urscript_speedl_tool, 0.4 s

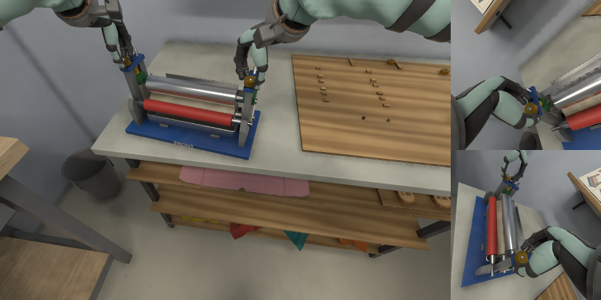R 48 228 357, 0 100 -2, -51 2 86, 30, tips 13 18 105, 18 60 105, 3 61 106. L -218 226 435, 2 100 3, 2 3 -100, 31, tips 13 -18 104, 18 -61 105, 3 -61 105. Base. Head 0 34. Camera 402, 0 78 62, 100 0 0

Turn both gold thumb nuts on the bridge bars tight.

speedl(in_tool([0.000, 0.000, 0.000, 0.00, 0.00, 0.00]), a=5) # right
rq_move(198) # right
set_thumb([0.000, 0.014, -0.004]) # right
set_index([0.000, -0.011, -0.001]) # right
set_middle([0.000, -0.007, -0.002]) # right
speedl(in_tool([0.000, 0.000, 0.000, 0.00, 0.00, 0.00]), a=5) # left
rq_move(189) # left
set_thumb([0.000, -0.005, -0.001]) # left
set_index([0.000, 0.011, 0.000]) # left
set_middle([0.000, 0.011, 0.000]) # left
set_base([0.000, 0.000, 0.000])
set_head([0.00, 0.00])
